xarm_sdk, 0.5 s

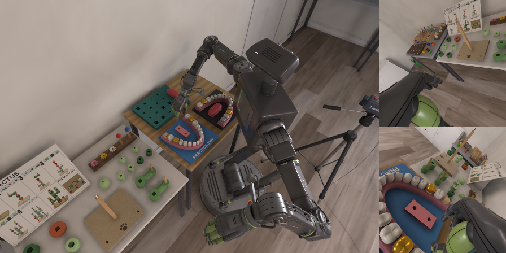R 373 -208 97, 0 1 -100, 73 69 1, 28, tips 15 17 124, 15 76 125, 7 44 74, -10 40 66, -21 39 59. L 334 486 327, 0 0 -100, -100 0 0, 96, tips 15 12 123, 21 -106 124, 4 -106 125, -13 -107 122, -28 -104 102. Base. Camera 487 647 1124, -12 -59 -80, -98 18 1
right.set_servo_cartesian([373.2, -207.7, 97.1, 179.5, -0.4, 133.4])
right.set_gripper_position(245)
right.move_thumb(15.1, 17.2, 124.1)
right.move_index(14.7, 76.3, 125.3)
right.move_middle(6.6, 43.5, 73.6)
right.move_ring(-9.7, 40.3, 65.8)
right.move_little(-21.5, 39.2, 58.9)
left.set_servo_cartesian([334.0, 486.3, 327.3, 179.9, -0.1, -90.0])
left.set_gripper_position(850)
left.move_thumb(15.0, 12.0, 123.1)
left.move_index(21.1, -105.6, 124.2)
left.move_middle(4.0, -106.2, 125.3)
left.move_ring(-12.6, -106.9, 121.5)
left.move_little(-28.2, -104.4, 102.2)
base.move(0.0, 0.0, 0.0)

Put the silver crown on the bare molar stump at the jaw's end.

right.set_servo_cartesian([328.8, -325.8, 96.8, 180.1, -0.6, 125.3])
right.move_thumb(15.2, 17.3, 124.1)
right.move_index(14.7, 76.4, 125.3)
right.move_middle(6.7, 43.5, 73.4)
right.move_ring(-9.7, 40.4, 66.1)
right.move_little(-21.2, 39.1, 59.3)
left.set_servo_cartesian([333.3, 485.9, 327.7, 179.9, 0.0, -90.0])
